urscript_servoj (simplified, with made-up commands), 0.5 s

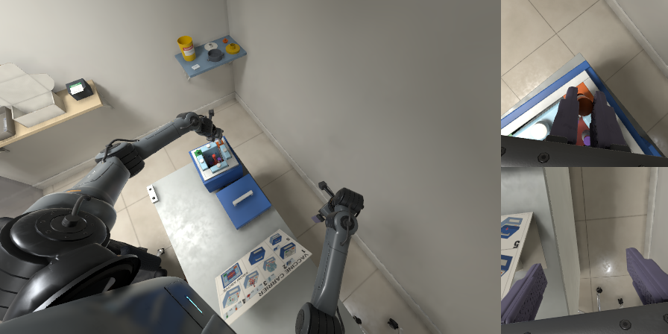R joints 17 -5 -13 79 3 -95 114, 521 -121 290, 1 3 -100, 97 -24 1, 94. L joints 26 48 -34 61 -40 -31 -98, 559 527 248, 40 15 -91, 36 -93 1, 18. Torso joints 740. Base. Camera 208 37 1071, 34 26 -91, 61 -80 0
right: servoj([0.2886, -0.0899, -0.2247, 1.3853, 0.0577, -1.6654, 1.9957])
right: rq_move(0)
left: servoj([0.4507, 0.8376, -0.5923, 1.0627, -0.6980, -0.5412, -1.7025])
left: rq_move(205)
set_torso([0.740])
set_base([0.000, 0.000, 0.0000])

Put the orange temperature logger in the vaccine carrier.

left: servoj([0.4622, 0.8147, -0.6143, 1.0129, -0.6662, -0.5296, -1.7325])
left: rq_move(218)
